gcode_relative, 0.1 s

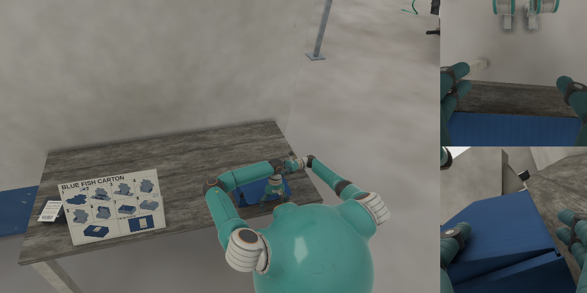R 539 -165 95, 7 100 0, 91 -6 -40, 99, tips 0 -58 146, 12 57 147, -12 58 146. L 321 -62 99, -25 1 -97, 8 100 -1, 99, tips 0 59 145, 12 -57 147, -12 -58 147. Base. Camera -324 462 1236, 68 -26 -69, -34 -94 2

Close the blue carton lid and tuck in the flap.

T1 G91 G1 X1.3 Y0.0 Z2.0 A0.3 B2.5 C0.0 S98.7
T2 G91 G1 X5.1 Y0.1 Z1.0 A0.0 B0.0 C0.0 S98.9
